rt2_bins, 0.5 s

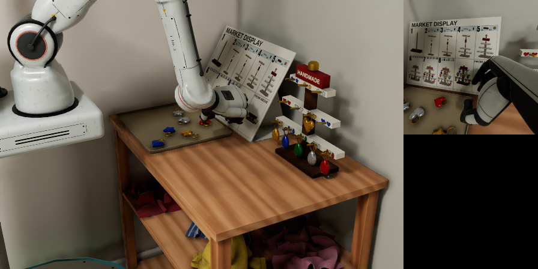R 605 22 85, 19 63 -76, 98 -7 18, 29, tips 23 32 155, 23 101 156, 9 62 105, -14 57 94, -31 55 85. Camera -146 -1335 726, 41 81 -42, 89 -45 -1

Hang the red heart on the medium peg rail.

0 127 190 112 66 136 208 202 128 128 128 128 128 128 128 128 128 128 128 128 128 128 128
